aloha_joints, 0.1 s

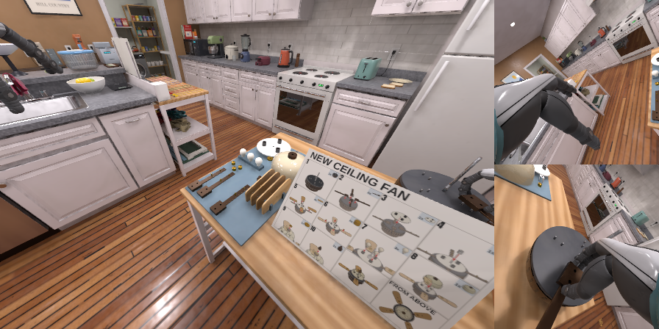R joints 74 77 -56 49 99 -64 -36, 487 -677 157, -6 -1 -100, 100 4 -6, 44, tips 15 15 125, 21 74 125, 4 75 125. L joints 95 67 -31 108 68 -97 31, 505 394 467, 34 1 -94, -94 -5 -34, 96, tips 15 12 123, 21 -106 124, 4 -106 125. Torso joints 258. Base. Head 0 39. Camera 174 0 544, 78 0 -63, 0 -100 0
[1.653, 1.163, -0.538, 1.891, 1.189, -1.693, 0.538, 1.00, 0.015, 0.012, 0.123, 0.021, -0.106, 0.124, 0.004, -0.106, 0.125, 1.283, 1.349, -0.983, 0.857, 1.730, -1.117, -0.634, 0.46, 0.015, 0.015, 0.125, 0.021, 0.074, 0.125, 0.004, 0.075, 0.125, 0.258, 0.000, 0.000, 0.000, 0.000, 0.681]

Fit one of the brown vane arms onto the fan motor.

[1.652, 1.163, -0.537, 1.891, 1.189, -1.693, 0.537, 1.00, 0.015, 0.012, 0.123, 0.021, -0.106, 0.124, 0.004, -0.106, 0.125, 1.283, 1.343, -0.983, 0.850, 1.728, -1.116, -0.636, 0.31, 0.017, 0.039, 0.120, 0.020, 0.059, 0.122, 0.004, 0.066, 0.123, 0.258, 0.000, 0.000, 0.000, -0.001, 0.682]
